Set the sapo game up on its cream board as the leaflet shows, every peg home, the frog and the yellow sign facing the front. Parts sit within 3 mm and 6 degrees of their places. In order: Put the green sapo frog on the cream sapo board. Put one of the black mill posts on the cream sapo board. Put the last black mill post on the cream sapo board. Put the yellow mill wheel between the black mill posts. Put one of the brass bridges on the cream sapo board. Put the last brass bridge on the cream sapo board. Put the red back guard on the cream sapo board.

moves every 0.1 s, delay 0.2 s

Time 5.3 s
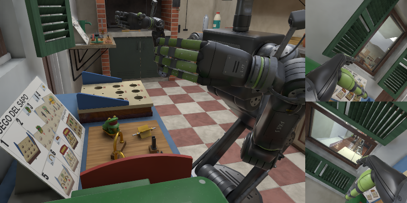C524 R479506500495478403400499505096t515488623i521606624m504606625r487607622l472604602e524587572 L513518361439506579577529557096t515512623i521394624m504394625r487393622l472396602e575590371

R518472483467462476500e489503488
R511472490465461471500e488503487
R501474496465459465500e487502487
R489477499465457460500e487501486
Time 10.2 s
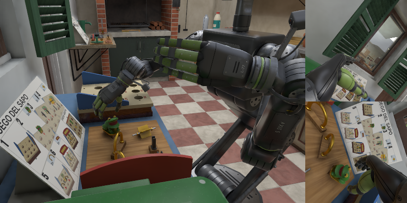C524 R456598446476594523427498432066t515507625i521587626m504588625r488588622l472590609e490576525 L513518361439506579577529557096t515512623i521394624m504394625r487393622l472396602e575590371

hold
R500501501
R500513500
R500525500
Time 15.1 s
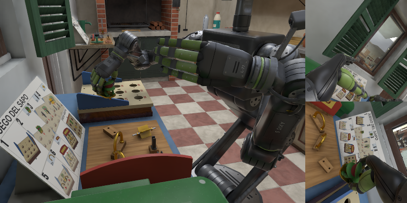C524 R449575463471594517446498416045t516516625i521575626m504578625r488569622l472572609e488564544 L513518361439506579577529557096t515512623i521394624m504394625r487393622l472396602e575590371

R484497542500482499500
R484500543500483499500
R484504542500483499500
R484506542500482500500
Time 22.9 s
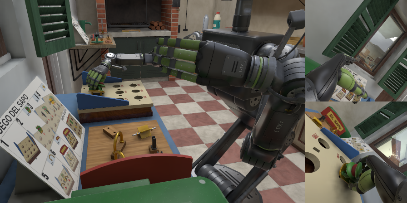C524 R425598517464581454500450413046t515515624i522574625m504577625r488569622l472571609e512571575 L512518361439506579577529557096t515512623i521394624m504394625r487393622l472396602e575590371

R503491499516493501500
R503492500517493501500
R503495499517493501500
R503498498516494501500
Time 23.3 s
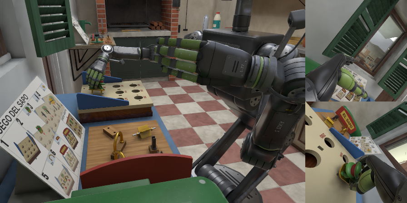C524 R425595517466589470510472405046t515515624i522574625m504577625r488569622l472571609e508564574 L513518361439506579577529557096t515512623i521394624m504394625r487393622l472396602e575590371

R503499498513495501500
R503499499510496501500
R502498499506498501500
R502498499
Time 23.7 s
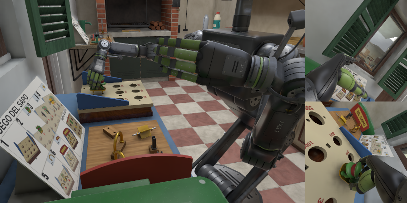C524 R426595517466594490520497402046t515515624i522574626m504577625r488569622l472571609e503561571 L513518361439506579577529557096t515512623i521394624m504394625r487393622l472396602e575590371

hold
hold
R501498499501500497500
R500500498502500495500
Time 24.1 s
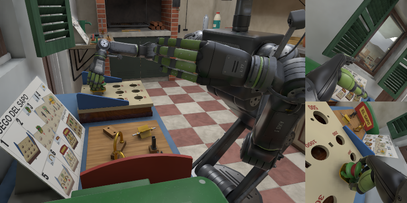C524 R426595517466594493521500402046t515515624i522574626m504577625r488569622l472571609e503561570 L513518361439506579577529557096t515512623i521394624m504394625r487393622l472396602e575590371

R500501497502500496500
R501502499
R502502499
R502501500t503531492
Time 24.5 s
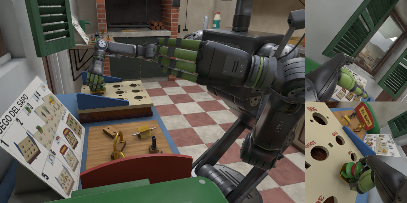C524 R426597516471596495521501402046t515515624i522574626m504577625r488569622l472571609e500562567 L512518361439506579577529557096t515512623i521394624m504394625r487393622l472396602e575590371

R502500500
hold
hold
hold
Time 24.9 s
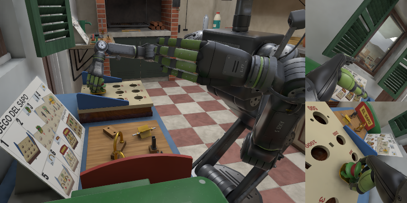C524 R426598516471596495521501402046t516515624i522575626m504578625r488569622l472571609e500562567 L513518361439506579577529557096t515512623i521394624m504394625r487393622l472396602e575590371

hold
hold
R501496501
hold
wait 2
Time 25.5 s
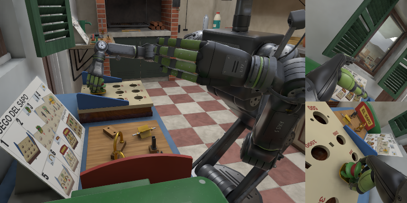C524 R426598516471596495521501402045t516516624i522575626m504578625r488569622l472571609e500562567 L513518361439506579577529557096t515512623i521394624m504394625r487393622l472396602e575590371

R502500500
R501503500502500500500
R501505501
R501503501
R501501501
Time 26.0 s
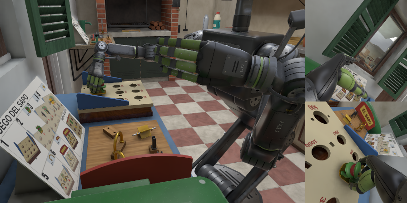C524 R426599516471596496521502402045t516516624i522575626m504578625r488569622l472571609e500562567 L513518361439506579577529557096t515512623i521394624m504394625r487393622l472396602e575590371

hold
hold
hold
R501499501t500516497i499490498m500494499
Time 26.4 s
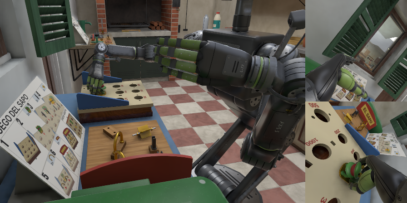C524 R426601516471596496521502402046t516516624i522575626m504578625r488569622l472571609e500563567 L513518361439506579577529557096t515512623i521394624m504394625r487393622l472396602e575590371

Rt500501500i500500501m500499500
Rt500498500i500502500m500502500r500502500l500502500
Rt500496500i500504500m500504500r500505500l500505500
Rt500490500i500510499m500510500r500512500l500515500
Rt499492500i499510499m500510500r500512500l501512500
Rt499496500i499506500m500506500r500511500l501508500
Ri499501500m500498500l500504500
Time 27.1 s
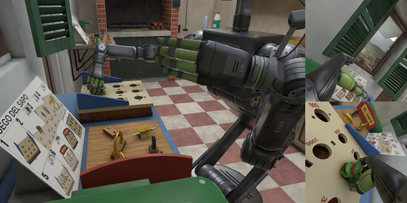C524 R426601517471596496521503402056t516511625i522580626m504583625r488575622l472577610e500563567 L513518361439506579577529557096t515512623i521394624m504394625r487393622l472396602e575590371

R502493499t500501500
R502484499t500501500
R501474500t500501500i500499500
R501465500
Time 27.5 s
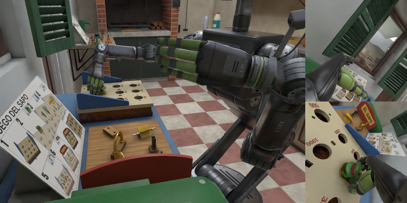C524 R426600517471596496521503402064t515507624i521586626m504587625r488585622l472588610e500563567 L513518361439506579577529557096t515512623i521394624m504394625r487393622l472396602e575590371

R501462500
R502466500
R502470499
R501471499
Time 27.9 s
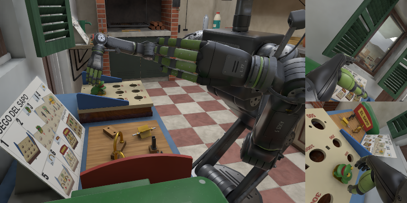C524 R426587517471596497521503402063t515508624i521586626m504586625r488586622l472588610e498558566 L513518361439506579577529557096t515512623i521394624m504394625r487393622l472396602e575590371

R501477500
R501488500
hold
hold
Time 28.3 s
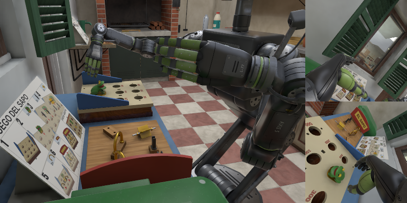C524 R426576517471596497521503402063t515508624i521585626m504586625r488586622l472588610e496555565 L513518361439506579577529557096t515512623i521394624m504394625r487393622l472396602e575590371

hold
hold
hold
R501500499
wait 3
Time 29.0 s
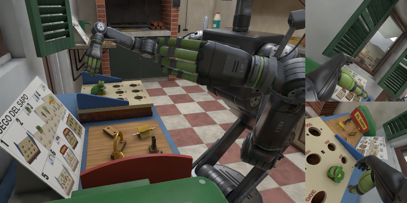C524 R426575517471596497521503402063t515508624i521585626m504586625r488586622l472588610e496555565 L513518361439506579577529557096t515512623i521394624m504394625r487393622l472396602e575590371

Ri500501500m500499500
Rt500496501i498506501m500487496r500494499
Rt500488500i496513500m501467479r500472489l502481500
Rt500483499i495517498m502462461r501459469l506459486
Rt500484498i496513498m502473456r502465453l507453462
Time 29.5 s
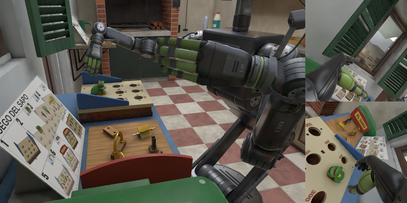C524 R426575517471596497521503402063t515503625i520592626m504571620r488576620l473584611e496555565 L513518361439506579577529557096t515512623i521394624m504394625r487393622l472396602e575590371

Ri497508498r501482457l503472452
hold
Rm500500496r501499491l500501487
Rm500500498l501500498
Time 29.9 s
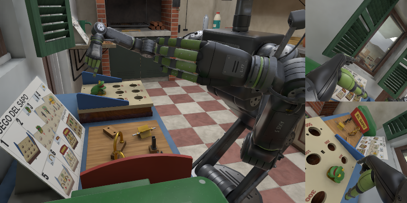C524 R426575517471596497521503402072t515488623i515606624m506544577r489541572l479537568e496555565 L513518361439506579577529557096t515512623i521394624m504394625r487393622l472396602e575590371

Rr501500499l501500498 B498503496
Rr500500499 B491512484
B483525468
B475536455
